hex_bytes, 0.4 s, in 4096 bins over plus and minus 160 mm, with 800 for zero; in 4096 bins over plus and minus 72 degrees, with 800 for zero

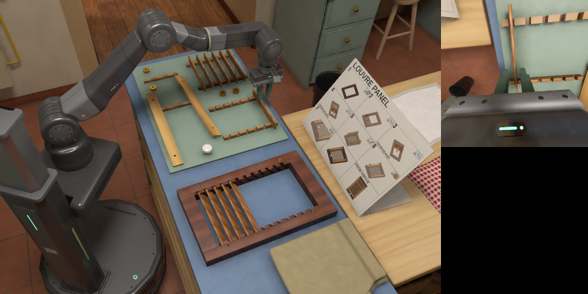R 163 1040 1127, 0 100 0, -93 0 -36, 22. Base. Camera 2001, 0 76 65, 100 0 0

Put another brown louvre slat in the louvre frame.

8228069487FE80080ECD3800800800
